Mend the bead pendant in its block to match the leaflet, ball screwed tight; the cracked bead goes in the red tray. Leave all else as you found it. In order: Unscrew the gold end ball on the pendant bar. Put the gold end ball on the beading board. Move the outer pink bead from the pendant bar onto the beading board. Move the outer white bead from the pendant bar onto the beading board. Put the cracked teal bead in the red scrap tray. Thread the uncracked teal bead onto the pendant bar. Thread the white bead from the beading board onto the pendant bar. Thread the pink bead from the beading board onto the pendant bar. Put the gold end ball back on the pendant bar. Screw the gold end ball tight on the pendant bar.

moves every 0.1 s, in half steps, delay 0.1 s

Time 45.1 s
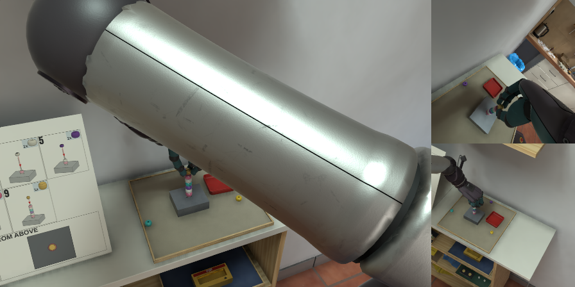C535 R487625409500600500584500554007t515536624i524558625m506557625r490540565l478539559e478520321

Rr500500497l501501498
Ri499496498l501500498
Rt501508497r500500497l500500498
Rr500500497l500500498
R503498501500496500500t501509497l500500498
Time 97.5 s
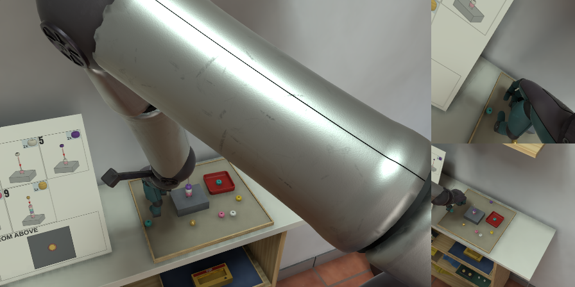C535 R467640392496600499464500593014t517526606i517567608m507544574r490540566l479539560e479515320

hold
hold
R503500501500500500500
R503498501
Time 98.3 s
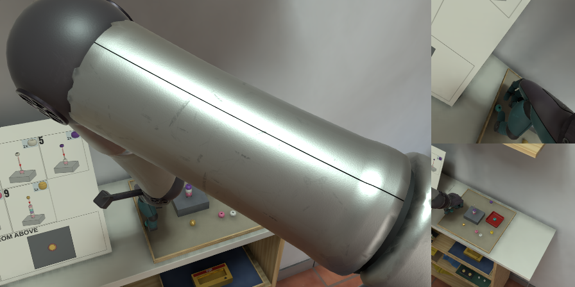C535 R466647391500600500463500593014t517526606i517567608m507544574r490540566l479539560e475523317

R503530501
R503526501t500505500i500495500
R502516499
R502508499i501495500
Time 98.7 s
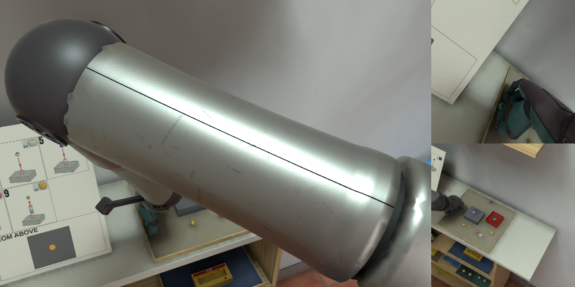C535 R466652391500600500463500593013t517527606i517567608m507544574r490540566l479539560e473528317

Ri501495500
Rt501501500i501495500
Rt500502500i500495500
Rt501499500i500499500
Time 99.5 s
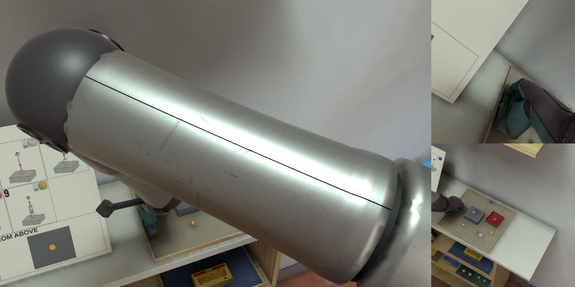C535 R466653391500600500463500593005t518532606i518559607m507544573r490540565l479539558e473529317

R538432528500496500500i500495499m500500497r500500497l501501498
R556422541500494500500t500504498i501495498m500500497l501501498
R568418551500494500500t500504498i501495498m500500497r500500497l501501498
R571416554500492500500m500500497r500500497l500500498e580418561
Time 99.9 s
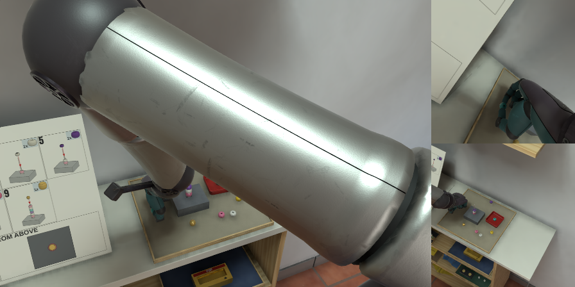C535 R471643395500600500461500592003t518533606i518558608m507544569r490540561l479540555e478519322

R571418554498492501500e587420557
R570422550498492501500m500500497r500501497l500500498e588426552
R559446542500494500500e574448546
R546474533500496500500e552476537
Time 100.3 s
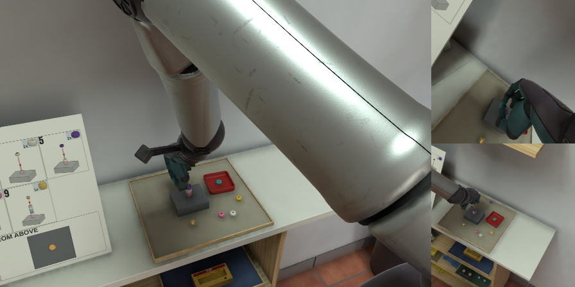C535 R483629405500600500457500590003t517533606i518558608m507544565r491540558l479540553e492505332

R527494518m500501498r499501499l500501499
hold
hold
Rr500502499l500501499
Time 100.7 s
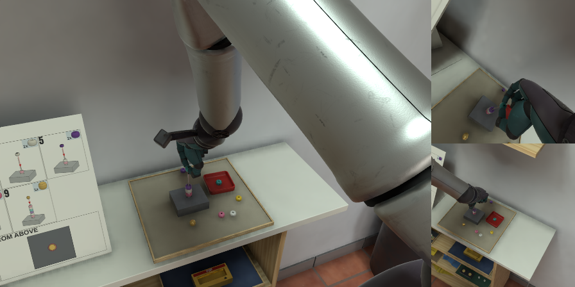C535 R489626409500600500455500589003t517533606i518558608m507545563r490541557l478541552e499502336

hold
R502500499
R500506500
R500512500
R500516500
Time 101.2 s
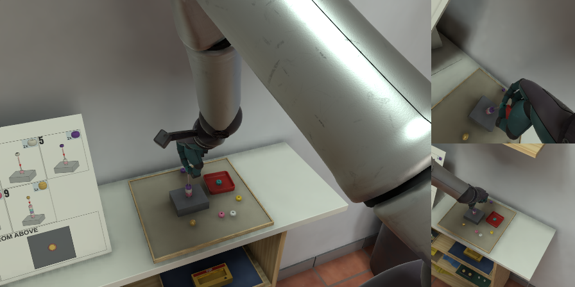C535 R488627409500600500455500589003t517533606i518558608m507545562r490543556l478542551e499502336

R500520500
R502530499
R502544499
R504546498
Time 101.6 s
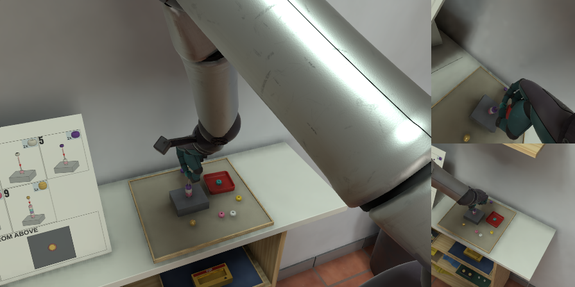C535 R488631409500600500455500590003t517533606i518558608m507545562r490543556l478542551e497506337

R502538499t500502499i501496498
R502522499t500501499i500498499
R502510499t500499500i500501500
Rt500497500i500503500
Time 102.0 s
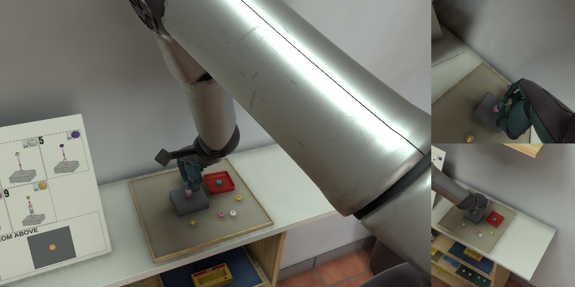C535 R488637409500600500455500589004t517533606i518559608m507545562r490543556l478542551e493512338

Rt500494500i500505500
Rt500492500i499509499m500499505r500498504l500498503
Rt500496500i499506499m500498507r500499504l500499503
Ri499503500m500498508r500498507l501498506
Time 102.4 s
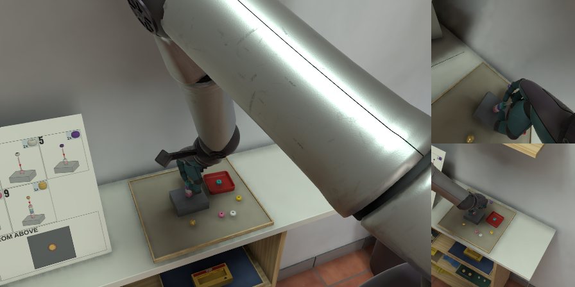C535 R488638409500600500455500589014t517526606i518566608m507544565r490542558l478541552e493513339

R502494499t500501500m499500506r500500504l500499504
R502470499m499500505r500500504l500500503
R505446497500498500500r500500502l500500502
R527448491m500500502r500500502e522454491
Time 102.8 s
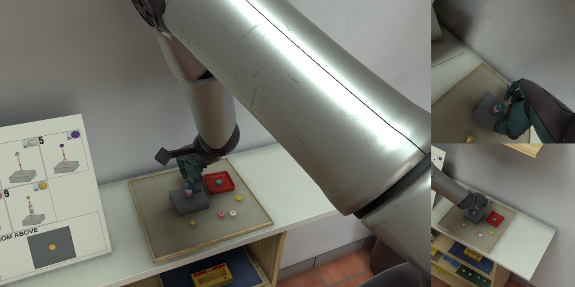C535 R488635409500600500455500589014t517526606i517568608m506543573r490541563l478540557e494511338

R551474481500496500500
R578518472500494500500r500499501l501500501
R591552468500492500500r500499501
R598576464500492500500
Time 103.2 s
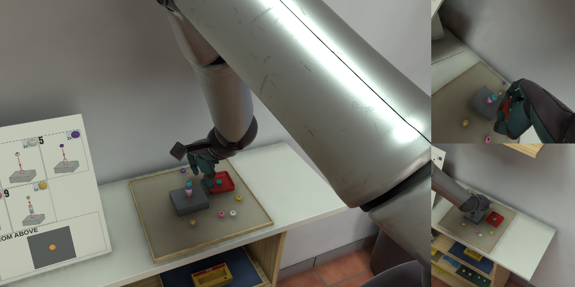C535 R497632406500600500453500588014t517526606i517568608m506543574r490541565l479540559e496506337

R597578465500494500500r500500501l500499501
R580564471500494500500
R559546480
R534526488
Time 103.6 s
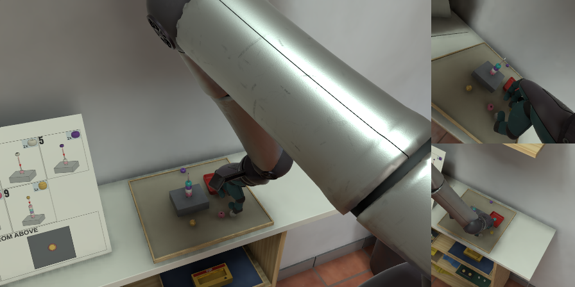C535 R512645401500600500449500586014t517526606i517568608m506543574r490540566l479539560e496518345

hold
hold
hold
R501514497e494518501
R500526500e491534504
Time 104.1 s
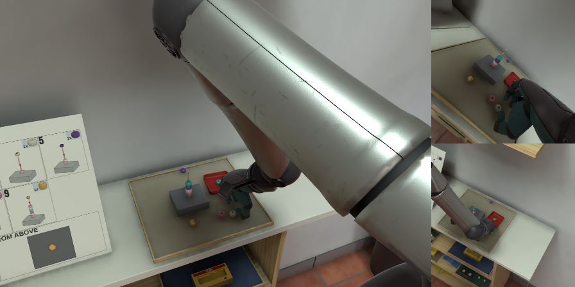C535 R515647400500600500449500586014t517526606i517568608m506543574r490540566l479539560e497522347

R500532500e492536506
R500526500t500505500i501495500
R501518497
R502510499501500502500i500495500
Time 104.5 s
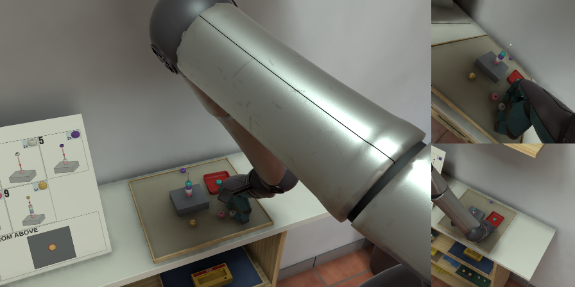C535 R515652400500600500449500586013t517527606i517567608m506543574r490540566l479539560e496527348

Ri500495500
Rt500501500i500495500
Rt500501500i501495500
Rt500503500i501495500
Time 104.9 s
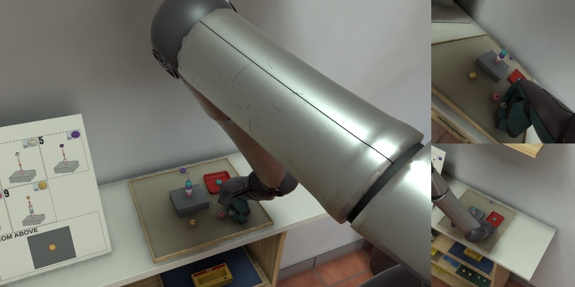C535 R515653400499600500449499586006t517532606i518561608m506543574r490540566l479539560e496528348

Rt500500499i500498499
Rt500503498i500497498m500500498r500500497l500501498
R502498495t501503498i501496498m500500497l501500497
R495478498t501505498m500500497r500500497l501501497
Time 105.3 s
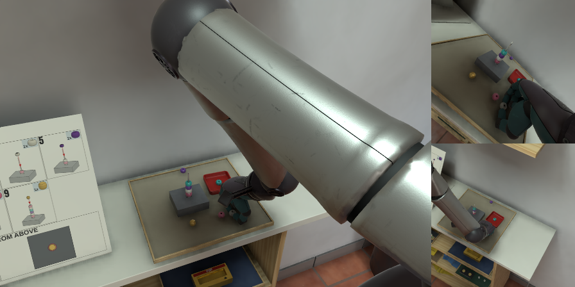C535 R515653400499600500449499586005t517532606i518560608m506543574r490540566l479539559e496528348

R482454504i501495499m500500497r500500497l501501497
R460432513500502500500i500495498m500500497r500500497
R441422520500504500500m500500497r500500497l500500498
R425416524500506500500m500500497r500500497l500500498
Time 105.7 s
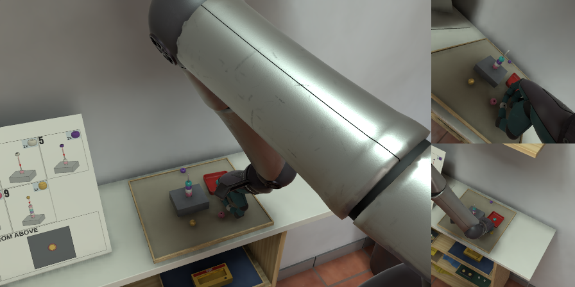C535 R512647401500600500449500586003t518533606i519559608m506543570r490540561l479540555e496521346

R421416526500506500500e502422454
R421414526500506500500m500500497r500501497l500501498
R423422525500506500500
R436446520500506500500m500500497l500501498
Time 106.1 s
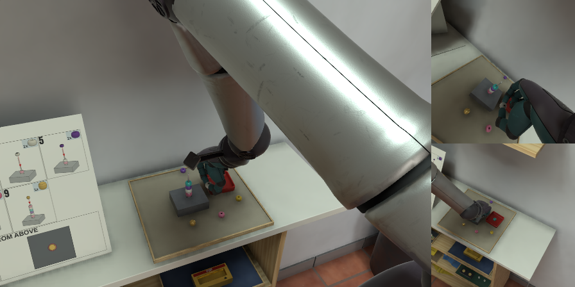C535 R498633405500600500452500588003t518533606i518559608m506543566r490540558l479540553e496508338

R452474515m500501498r499501499
R473494509
hold
Rm500501499r500501499
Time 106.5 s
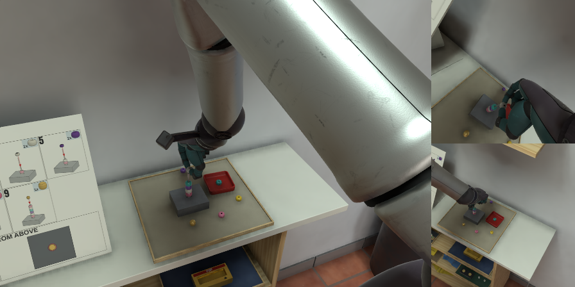C535 R489626408500600500455500589003t518533606i518559608m506544563r490542557l478541551e498502336

hold
hold
R503504501
R502508504
R502512504
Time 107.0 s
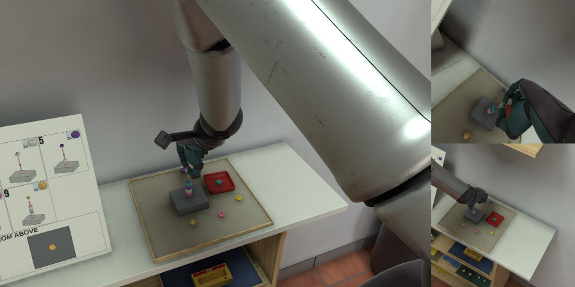C535 R488627408500600500455500589004t518533606i518559608m506545563r490542556l478541551e498502336

R501514502
R503522501
R502530499
R504532498
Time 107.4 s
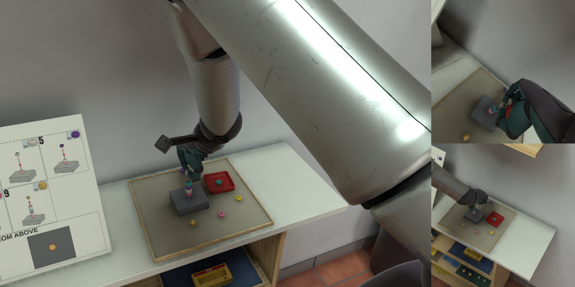C535 R488630409500600500455500589004t518533606i518559608m506545563r490542556l478541551e497505337

R504526498t500503499i501496498
R504516498t500501500i500499500
R502508499t500499500i500501500
Rt500496500i500503500
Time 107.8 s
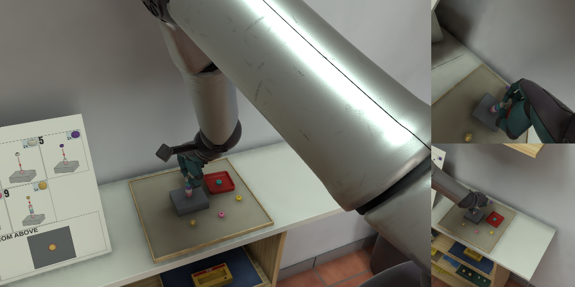C535 R488634409500600500455500589004t518533606i518560608m506545563r490542556l478541551e495509338

Rt500494500i500504499
R502500499t499492500i499507499m500499505r500500503l500499502
Rt500496500m500498507r500499504l500498505
Ri499503500m500499508r500498507l500499504
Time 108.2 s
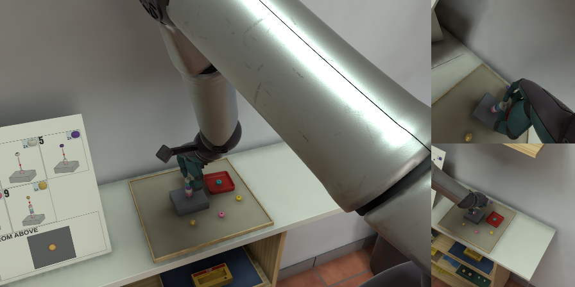C535 R488635409500600500455500589014t517526606i518566607m506544565r490542557l478541552e495510338

R502494499t500501500m500500506r500500504
R502468499m500500505r500500504l500500502e509474491
R509446496500502500500m500500503r500500502
R535470480500506500500r500500502
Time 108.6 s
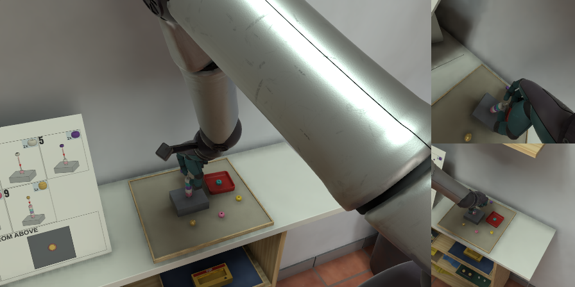C535 R488632409500600500455500589014t517526606i517568608m506543573r490541563l478540556e495509338

R565516465500512500500r500500502l501500502
R589560454500516500500
R590578453500518500500r500499501
R576582460500516500500l500499501e460586509
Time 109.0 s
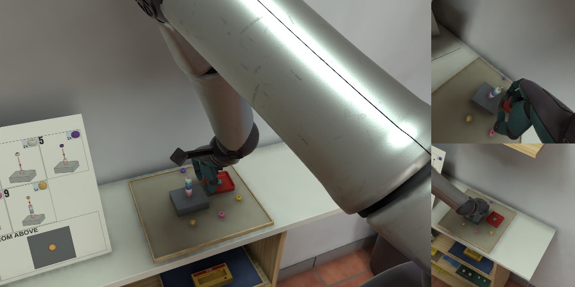C535 R499635403500600500461500592014t517526606i517568608m506543574r490541566l479540558e494508336

R557574471500512500500
R532550484502508499500
hold
hold
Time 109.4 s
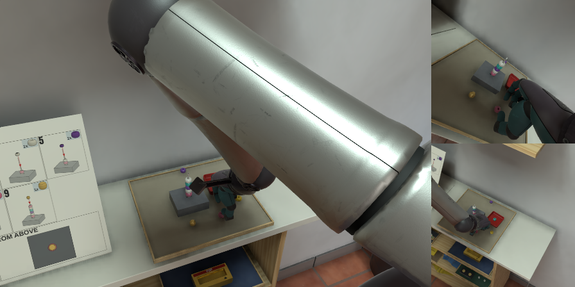C535 R508647399500600500468500595014t517526606i517568608m506543574r490540566l478539559e488522338

R502500499500500500500
R502500499
R502502499
R502514499
R503526501
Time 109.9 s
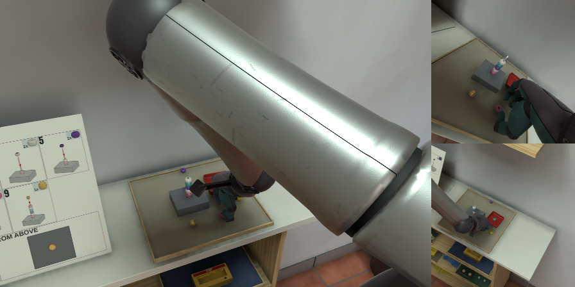C535 R508648399500600500468500595014t517526606i517568608m506543574r490540566l478539559e487523338

R503532501
R503526501t500505500i500495500
R502516499
R502508499
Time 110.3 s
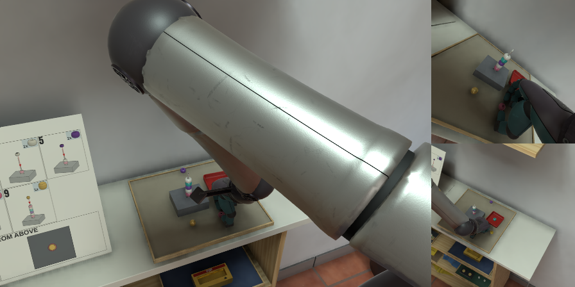C535 R508653399500600500468500595011t517528606i517565608m506543574r490540566l478539559e487527339

Ri500495500
Rt500501500
Rt500502500i500495500
Rt500503500i500495500
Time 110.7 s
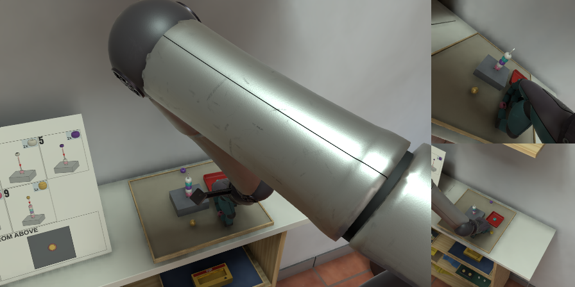C535 R508653399500600500468500595006t517531606i518561608m506543574r490540566l478539559e487528339

Ri500497500
R502496499t500501499i500498499
R497470499t501503498i501496498m500500497r500500497l501501498
R491436504e512436487
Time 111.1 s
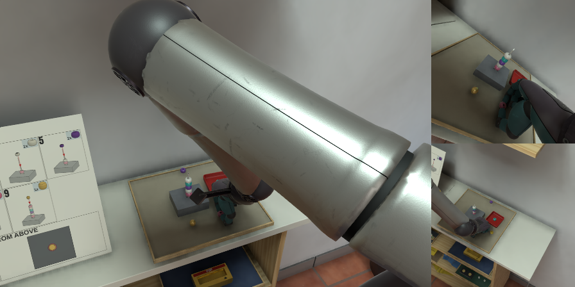C535 R508653399500600500468500595004t517532606i518560608m506543574r490540566l478539559e487528339

R470404515500494500500t501505498i501495498m500500497r500500497l501501497e521406479
R450392525500488500500m500500497r500500497e534394479
R428394536500484500500m500500497l500500498e547396483
R420404542500484500500m500500497r500500497l500500498e555408493
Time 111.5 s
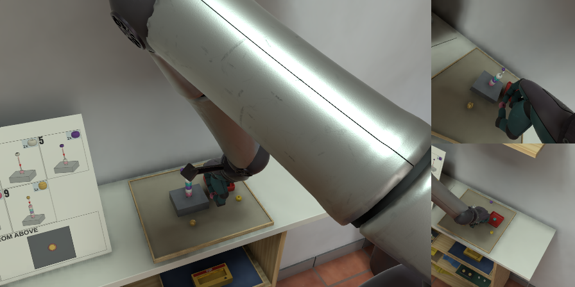C535 R502637402500600500464500593003t518533606i518559608m506543569r490540562l479540556e490515336

R427432538500484500500m500500497r500500497l500500498e546438502
R444462530500486500500e534468510
R466486517i501495498m500500497r500501497l500501498e516492510
hold
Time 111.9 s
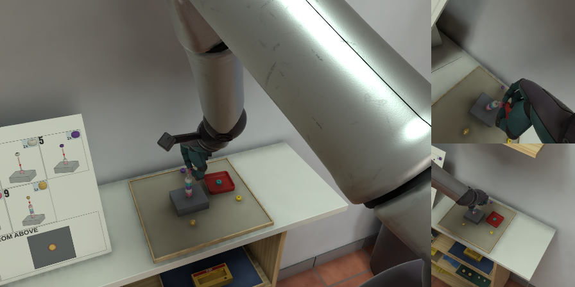C535 R490627408500600500456500590003t518533606i518559608m506544566r490540559l479540554e497502335

hold
Rm500501498r499501499l500501498
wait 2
R504504503r500502499
R504508503
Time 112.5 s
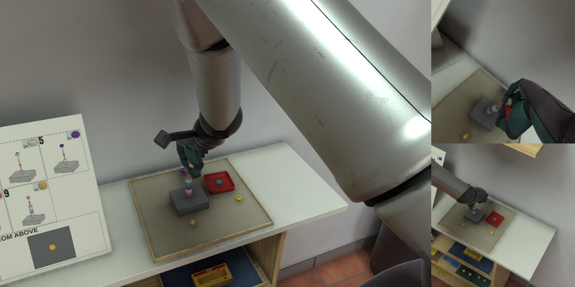C535 R489626409500600500455500589003t518533606i519559608m506545563r490542557l478542551e498502336

R504512503
R503512501
R503514501
R502516499
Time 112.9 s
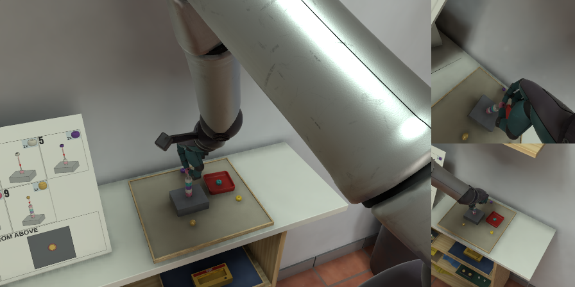C535 R489628409500600500455500589003t518533606i519559608m506545563r490543556l478542551e498504337

R502518499
R502516499t500503498i500496498
R502510499t500501500i500499500
R502506499t500499500i500501500
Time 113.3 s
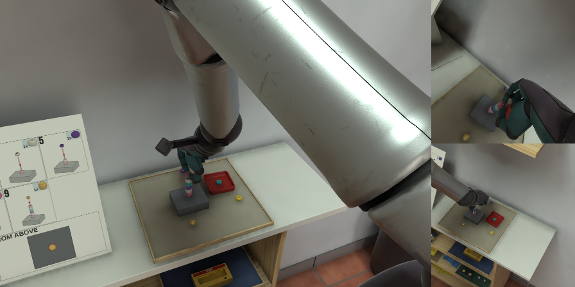C535 R489631409500600500455500589003t518533606i519559608m506545563r490543556l478542551e496507338

Rt500496501i500503500
Rt500494501i500505499
Rt499492501i499508499m500499505r500498503l500498504
Rt500496500i499506500m500498507r500499503l500499503
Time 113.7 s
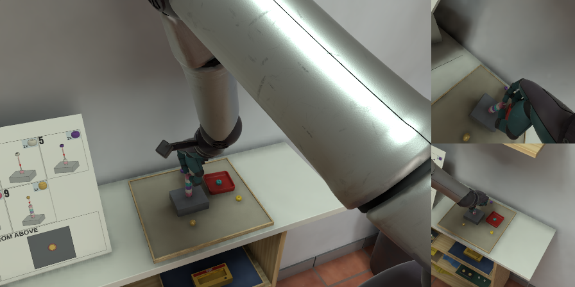C535 R489632409500600500455500589008t518530607i518562608m506545563r490543556l478542551e496508338

Rt500499499i499503500m500498507r500498506l501498506
R504494498m500500506r500499503l501499503
R503468496t500501499m500501505r500500502l500500502
R504440489500496500500r500500502l500500502
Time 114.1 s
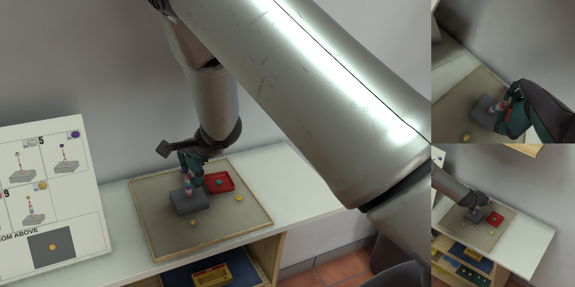C535 R489632409500600500455500589014t517526607i517568608m506542571r490541561l479539556e496508338

R505426475500482500500e542430481
R507430461500468500500r500500502e545434482
R506458459498462501500r500500502l501500502e534460492
R504486467498466501500r500500502e521484503
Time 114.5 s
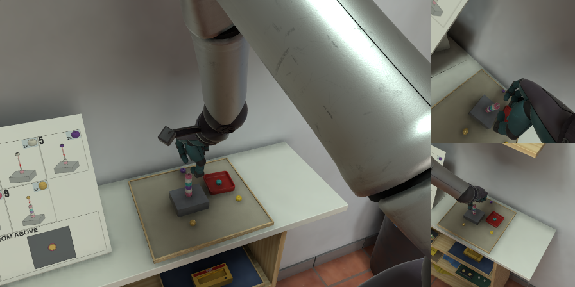C535 R489622406500600501447500585014t517526606i517568608m506543574r490541563l478539558e501497335

R504504480498476501500
Rr500499501
Rr500499501
hold
